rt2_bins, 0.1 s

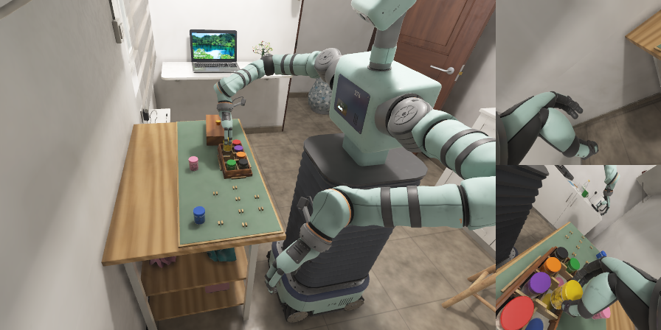R 464 -202 106, 0 0 -100, 14 99 0, 31, tips 13 16 104, 20 59 105, 5 60 105. L 442 438 146, 0 -1 -100, -90 -43 0, 50, tips 12 -8 104, 20 -70 105, 5 -70 105. Base. Camera 617 729 695, -20 -77 -60, -98 21 6

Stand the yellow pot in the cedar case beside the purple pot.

0 128 128 123 128 128 128 205 128 128 128 128 128 128 128 128 128 128 128 128 128 128 128 94 128 128 128 128 128 128 128 128 128 128 128 128
